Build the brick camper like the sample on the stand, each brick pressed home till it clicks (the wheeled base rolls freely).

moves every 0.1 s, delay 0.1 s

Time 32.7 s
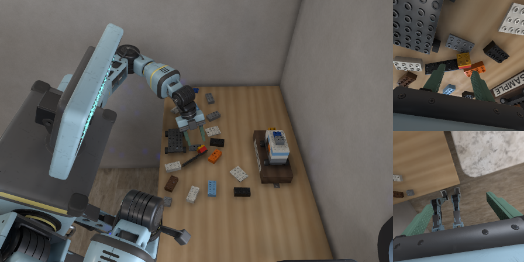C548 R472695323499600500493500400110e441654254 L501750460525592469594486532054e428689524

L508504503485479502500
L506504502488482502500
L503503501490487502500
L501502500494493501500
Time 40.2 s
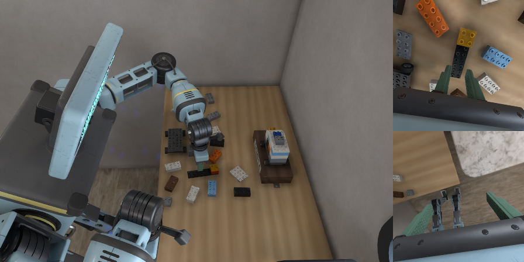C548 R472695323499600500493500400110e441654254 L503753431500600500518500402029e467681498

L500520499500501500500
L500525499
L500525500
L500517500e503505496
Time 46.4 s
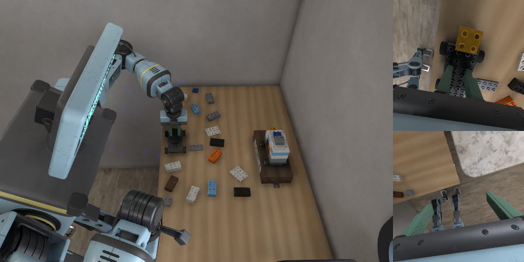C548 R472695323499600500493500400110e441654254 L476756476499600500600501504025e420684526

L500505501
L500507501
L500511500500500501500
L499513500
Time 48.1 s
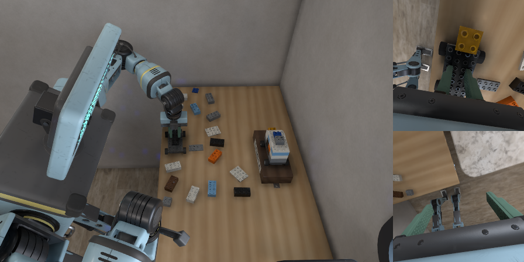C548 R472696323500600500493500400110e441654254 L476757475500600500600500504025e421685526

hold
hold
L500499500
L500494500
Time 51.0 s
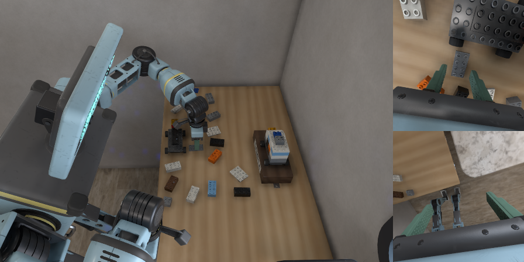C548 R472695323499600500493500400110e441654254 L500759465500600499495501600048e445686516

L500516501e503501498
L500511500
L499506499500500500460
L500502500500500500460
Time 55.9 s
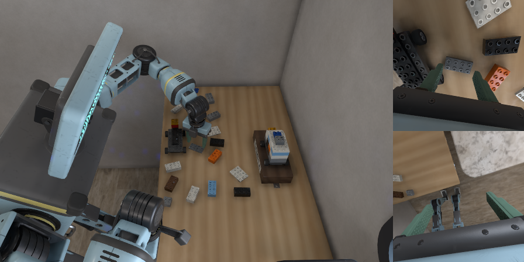C548 R472695323499600500493500400110e441653254 L500759465499600500590500456062e446685516

L500514500
L500510500
L500505500
L500502500
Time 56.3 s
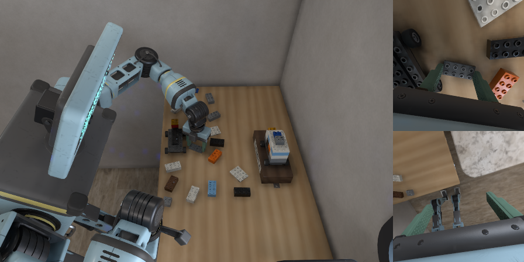C548 R472695323499600500493500400110e441653254 L500765464499600501589501455062e447687515

L500502500500500500460
L500502500500500500460
L499502501500500500460
L499502501500500500490
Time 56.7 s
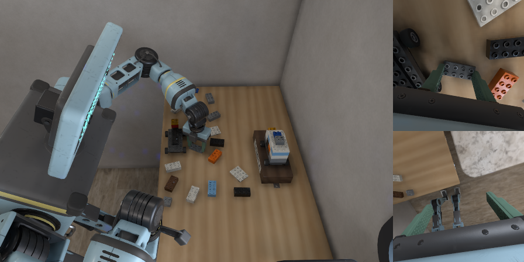C548 R472695323499600500493500400110e441653254 L500765464500600500589500454057e447687515

L499498501500500500490
L499490500500500500490
L497480505500497500500
L492472513500491500500
L484470521500486500500
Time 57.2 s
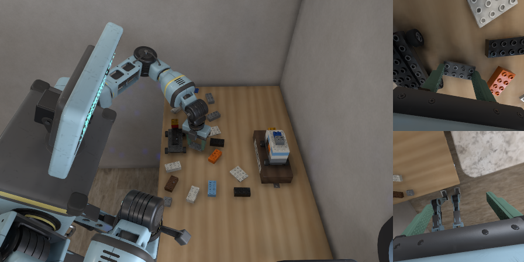C548 R472695323499600500493500400110e441653254 L499761465500600500590500456057e445686516

L475472526500485501500
L467478518500485501500
L462485500500485500500
L465495484500486500500
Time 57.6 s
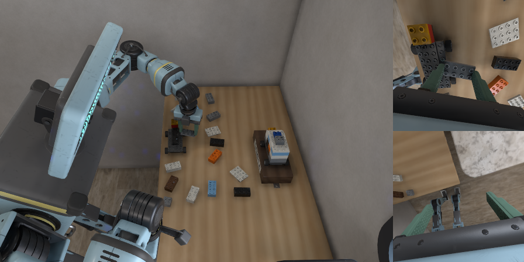C548 R472695323499600500493500400110e441653254 L489749474500600500597500477057e430683523

L474505472500486501500
L484513472500486501500
L493516481500488500500e514499496
L497513491500493500500e509498497
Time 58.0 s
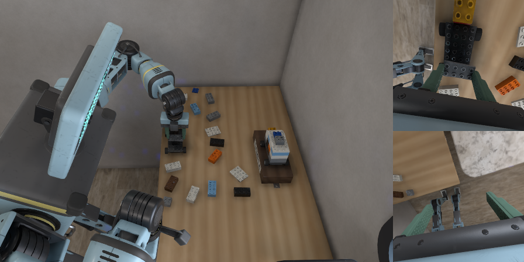C548 R472695323499600500493500400110e441653254 L478750464500600500600500498057e429684523

L499505497500497500500e503501499
hold
L500500500
hold
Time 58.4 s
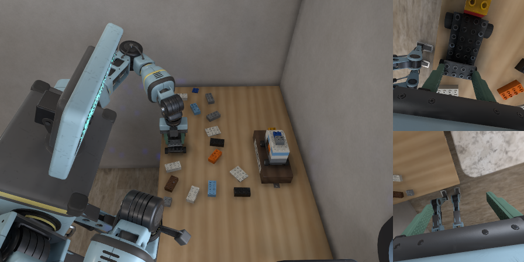C548 R472695323499600500493500400110e441654254 L477753462500600500600500505057e431684523

L501500497
L501501491500501500500
L501503490500502500500
L500506495
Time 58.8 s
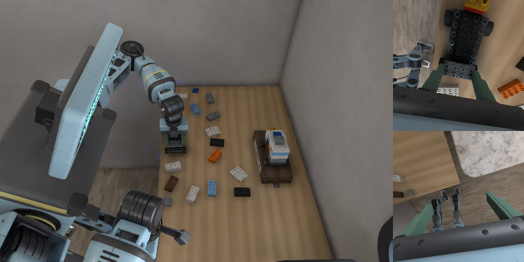C548 R472695323499600500493500400110e441654254 L477753460500600500600500504057e433684522

L500507500
L500506501
L500506501
L500508500
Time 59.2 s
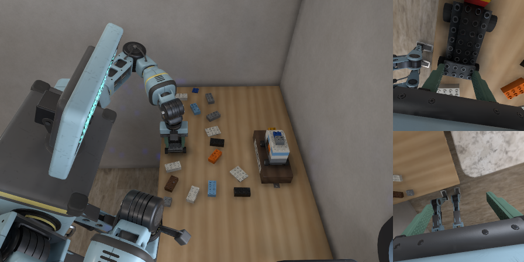C548 R472695323499600500493500400110e441654254 L477756459500600500600500503057e435684521

L500510500
L499512501500500501500
L499514502
L499514501500500502500
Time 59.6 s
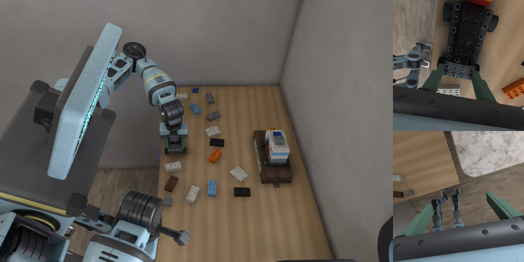C548 R472695323500600500493500400110e441654254 L477757459500600500600500503057e435685521

L499515501
hold
hold
L499514503
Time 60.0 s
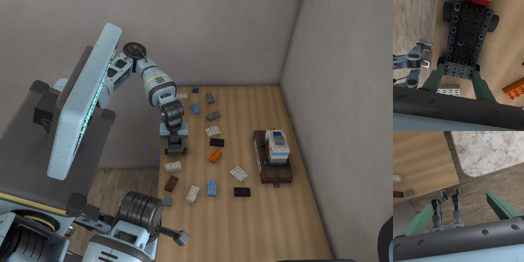C548 R472695323500600500493500400110e441654254 L477757458500600500600500503057e435685521

L499508503500500501500
L500502503500500500513
L500501502
hold
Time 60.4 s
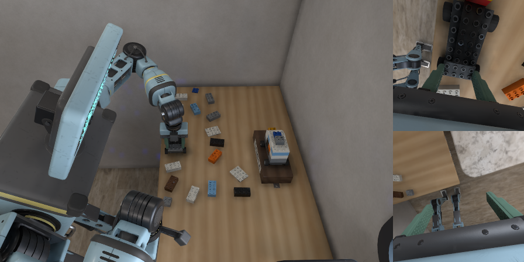C548 R472696323499600500493500400110e441654254 L477757459500600500600500503061e434685521

hold
L500498499
L500494500
L502488503500499500500
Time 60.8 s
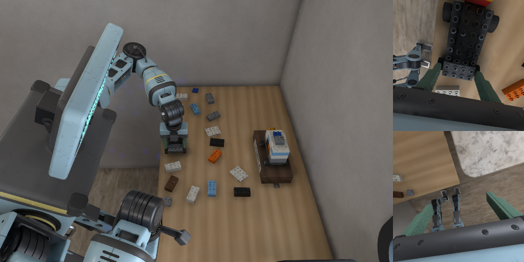C548 R472695323500600500493500400110e441654254 L477757459500600500600500503070e434685521

L513484516500495500500
L526483531500490500500
L534487543500488501500
L539493548500488500505
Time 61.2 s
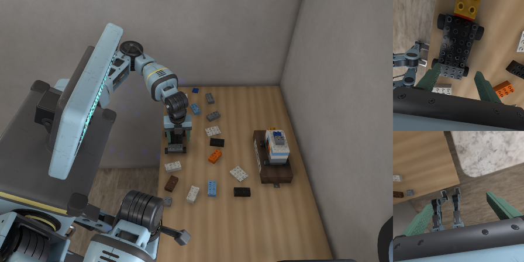C548 R472695323500600500493500400110e441654254 L483751466500600500599500511070e431683523

L541498550500488500500e502496500
L541501550500487500505
L542503550500487499500
L541506549500488499500
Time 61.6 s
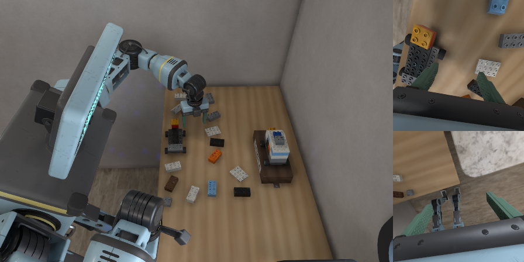C548 R472695323500600500493500400110e441654254 L500749488499600500596501530080e432682522

L539509546500488499500
L534512541501488500500
L525514530501490500500
L516515519501492499500
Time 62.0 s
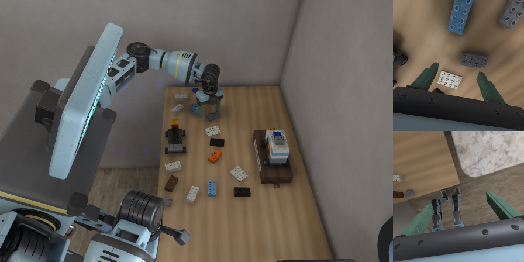C548 R472695323500600500493500400110e441654254 L516753508499600499588501547080e441684518

L508510509
hold
hold
L500500499500499500500
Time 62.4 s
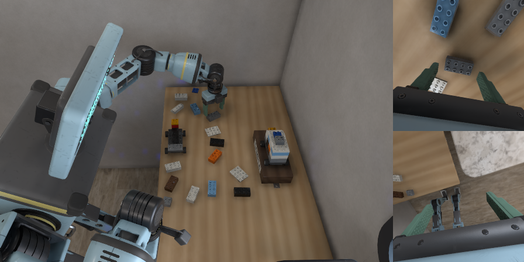C548 R472695323499600500493500400110e441654254 L520757514500600500585500553080e445685516

hold
L500500500500500500500
L500502500
L501508500
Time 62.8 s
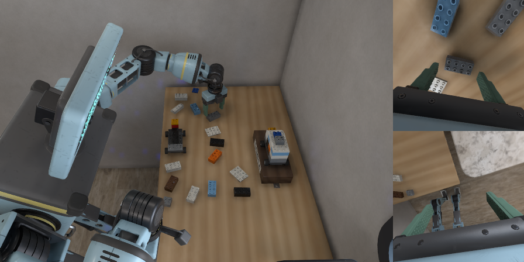C548 R472695323499600500493500400110e441654254 L520757513500600500585500553080e445685516

L501514500e503501498
L501517499e505502497
L501516499
L500512500
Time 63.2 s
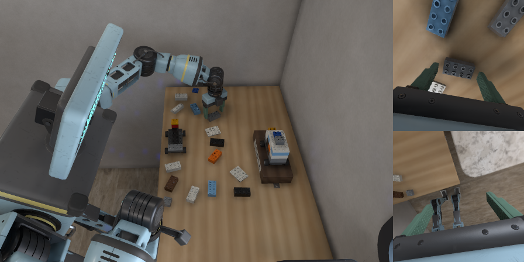C548 R472695323499600500493500400110e441654254 L521762513500600500585500553080e446686516

L499507501
hold
hold
L500500500500500500460
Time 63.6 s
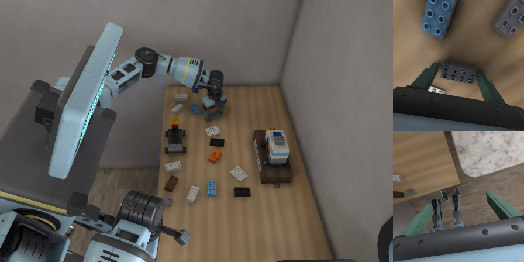C548 R472695323499600500493500400110e441654254 L521765513500600500585500553080e447687515

L500500500500500500460
L500500500500500500460
L500500500500500500460
L500499500500500500490
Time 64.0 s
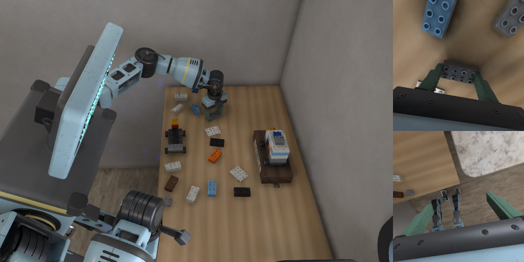C548 R472695323499600500493500400110e441654254 L521765513500600500585500553063e447687515

L500492500500500500490
L499484499500501500490
L490475494500505500500
L480468487500509500500
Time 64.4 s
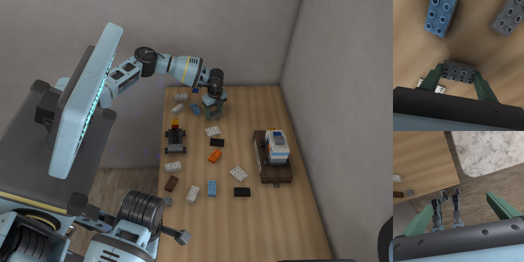C548 R472695323499600500493500400110e441654254 L521762513500600500585500553063e446686516

L469470480500511500500
L461475475500512501500
L457481472500513501500
L456485470500512501500
